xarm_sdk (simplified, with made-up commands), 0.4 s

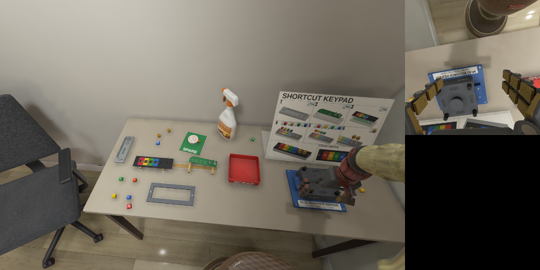R 424 -189 156, 0 0 -100, 0 100 0, 132. Base. Camera 51 205 878, 62 14 -77, 22 -98 0
arm.set_servo_cartesian([424.1, -188.9, 155.9, 179.9, -0.2, 180.0])
arm.set_gripper_position(850)
base.move(0.0, 0.0, 0.0)

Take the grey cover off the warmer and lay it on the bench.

arm.set_servo_cartesian([444.7, -198.2, 155.5, 180.0, -0.1, 181.5])
arm.set_gripper_position(592)
base.move(0.0, -0.1, 0.0)
